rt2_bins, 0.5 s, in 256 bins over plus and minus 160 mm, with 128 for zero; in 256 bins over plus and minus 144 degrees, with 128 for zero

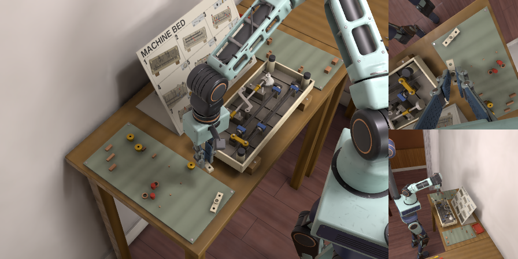R 402 54 114, 1 1 -100, 51 86 1, 14. Base. Camera 160 663 1093, 25 -56 -79, -92 -40 -1

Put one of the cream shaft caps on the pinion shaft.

0 126 40 149 128 128 135 255 128 128 128
